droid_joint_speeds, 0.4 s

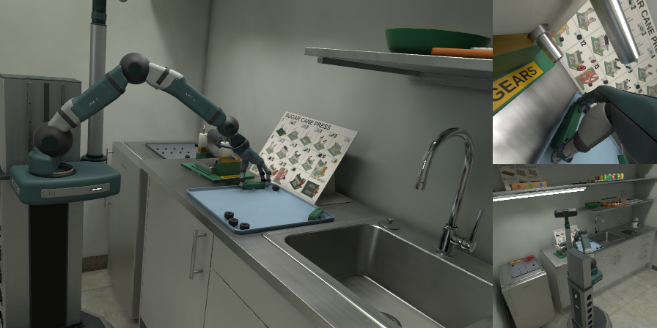R joints -65 37 85 18 -22, 342 612 935, 24 -3 -97, 12 99 0, 89, tips 15 -5 125, 21 99 126, 4 99 126. Torso joints 571. Base. Camera 1399 -343 1371, -73 63 -25, 62 77 12

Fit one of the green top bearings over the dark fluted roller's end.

[0.02, -0.19, -0.07, 0.26, -0.01, 0.24, 0.001, 0.012, 0.000, 0.002, -0.007, 0.000, 0.000, -0.006, -0.001, 0.000, 0.000, 0.000, 0.000]
